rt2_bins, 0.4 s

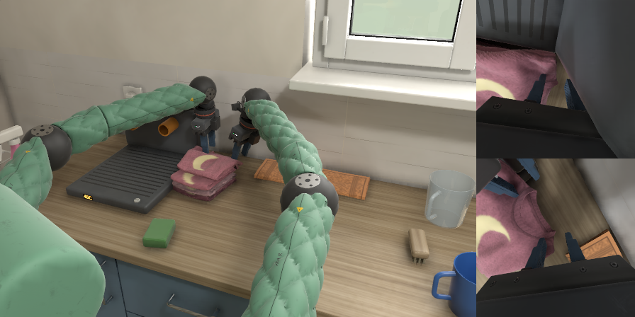R 1051 162 77, 10 32 -94, 95 -32 -1, 38. L 1056 279 81, 10 0 -99, 99 0 10, 37. Camera -114 -372 744, 80 37 -47, 41 -91 -2

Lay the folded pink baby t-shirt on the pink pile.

0 124 128 157 129 126 128 167 124 128 159 127 125 128 168
